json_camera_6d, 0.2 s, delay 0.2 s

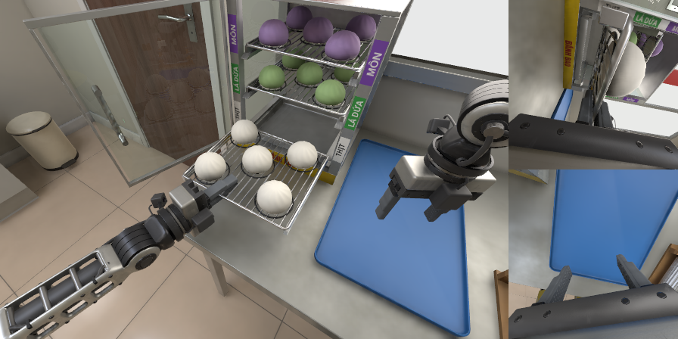R 277 78 415, 0 68 73, 100 4 -3, 79. L -50 29 490, 73 -51 46, -1 -67 -74, 5. Base. Head 3 47. Camera 490, 0 -68 -73
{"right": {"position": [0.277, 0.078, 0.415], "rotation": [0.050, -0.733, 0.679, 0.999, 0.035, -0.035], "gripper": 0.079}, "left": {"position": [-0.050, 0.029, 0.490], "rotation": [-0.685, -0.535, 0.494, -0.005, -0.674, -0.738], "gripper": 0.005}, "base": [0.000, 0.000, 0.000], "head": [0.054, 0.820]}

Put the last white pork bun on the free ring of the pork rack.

{"right": {"position": [0.277, 0.078, 0.415], "rotation": [0.050, -0.733, 0.678, 0.999, 0.035, -0.035], "gripper": 0.079}, "left": {"position": [-0.035, 0.010, 0.507], "rotation": [-0.685, -0.540, 0.488, -0.026, -0.652, -0.758], "gripper": 0.000}, "base": [0.000, 0.000, 0.000], "head": [0.052, 0.820]}
